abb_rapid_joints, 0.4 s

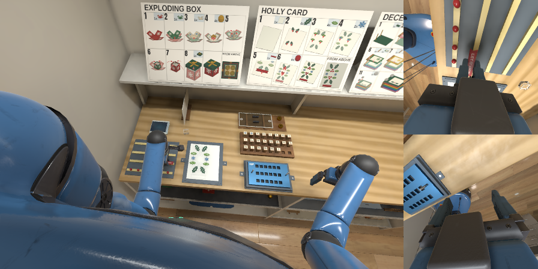R joints 19 18 79 0 -97 -19, 521 -367 117, 0 0 -100, 0 -100 0, 94. L joints 23 -5 95 0 -89 85, 380 342 45, 1 0 -100, 95 31 1, 15. Torso joints 814. Base. Head 23 58. Camera 94 27 919, 49 21 -85, 39 -92 0
T_ROB_R: MoveAbsJ [19.0,17.9,79.1,0.0,-97.1,-19.0], vmax, fine, tool0;
T_ROB_R: g_MoveTo 94.0;
T_ROB_L: MoveAbsJ [22.7,-4.8,94.5,-0.1,-89.3,85.2], vmax, fine, tool0;
T_ROB_L: g_MoveTo 14.7;
Set_torso [813.6];
Set_base [0.0,0.0,0.0];
Set_head [22.8,58.0];

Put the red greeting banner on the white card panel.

T_ROB_L: MoveAbsJ [8.2,-7.6,98.0,-0.1,-90.6,99.7], vmax, fine, tool0;
T_ROB_L: g_MoveTo 0.0;
Set_base [-0.1,0.0,0.0];
